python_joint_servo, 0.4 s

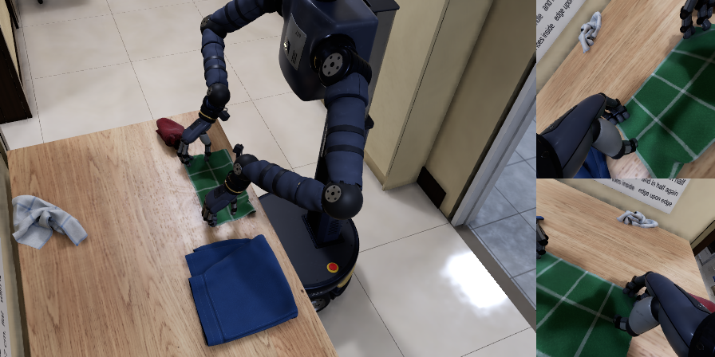R joints 40 32 -86 112 9 -63 91, 406 -1 820, -7 30 -95, 99 9 -4, 45, tips 17 22 124, 21 82 125, 4 83 126, -12 64 121, -28 74 109. L joints 40 63 -81 121 28 -57 62, 385 235 821, -20 4 -98, -96 18 21, 40, tips 15 -19 124, 21 -74 125, 5 -74 125, -13 -75 121, -28 -77 109. Torso joints 770. Base. Camera 628 1166 2046, -25 -62 -74, -95 31 6
right.servo_j([0.697, 0.566, -1.506, 1.963, 0.155, -1.104, 1.596])
right.gripper.move(0.045)
right.move_thumb(0.017, 0.022, 0.124)
right.move_index(0.021, 0.082, 0.125)
right.move_middle(0.004, 0.083, 0.126)
right.move_ring(-0.012, 0.064, 0.121)
right.move_little(-0.028, 0.074, 0.109)
left.servo_j([0.690, 1.101, -1.408, 2.105, 0.491, -1.003, 1.082])
left.gripper.move(0.040)
left.move_thumb(0.015, -0.019, 0.124)
left.move_index(0.021, -0.074, 0.125)
left.move_middle(0.005, -0.074, 0.125)
left.move_ring(-0.013, -0.075, 0.121)
left.move_little(-0.028, -0.077, 0.109)
torso.move(0.770)
base.move(0.000, 0.000, 0.000)

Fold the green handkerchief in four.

right.servo_j([0.768, 0.526, -1.493, 1.828, 0.256, -1.022, 1.544])
right.gripper.move(0.047)
right.move_index(0.021, 0.083, 0.125)
right.move_middle(0.003, 0.085, 0.126)
left.servo_j([0.749, 1.044, -1.388, 1.978, 0.595, -0.978, 0.983])
left.gripper.move(0.042)
left.move_thumb(0.015, -0.020, 0.124)
left.move_index(0.020, -0.077, 0.125)
left.move_middle(0.004, -0.075, 0.126)
left.move_ring(-0.012, -0.074, 0.122)
left.move_little(-0.027, -0.077, 0.109)
